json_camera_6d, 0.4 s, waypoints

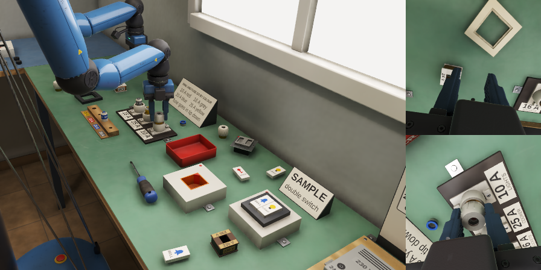R -149 -64 1235, -5 86 51, -97 8 -23, 34. L -271 -292 1500, -4 86 50, 53 44 -72, 38. Base. Camera 635, 4 -86 -50
{"right": {"position": [-0.149, -0.064, 1.235], "rotation": [0.243, 0.504, -0.829, -0.969, 0.083, -0.233], "gripper": 0.034}, "left": {"position": [-0.271, -0.292, 1.500], "rotation": [0.846, -0.236, 0.477, 0.531, 0.445, -0.721], "gripper": 0.038}, "base": [0.000, 0.000, 0.000]}

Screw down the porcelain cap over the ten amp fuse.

{"right": {"position": [-0.147, -0.061, 1.230], "rotation": [0.048, 0.504, -0.862, -0.998, -0.017, -0.066], "gripper": 0.000}, "left": {"position": [-0.270, -0.292, 1.498], "rotation": [0.846, -0.237, 0.477, 0.531, 0.447, -0.720], "gripper": 0.038}, "base": [0.000, 0.000, 0.000]}
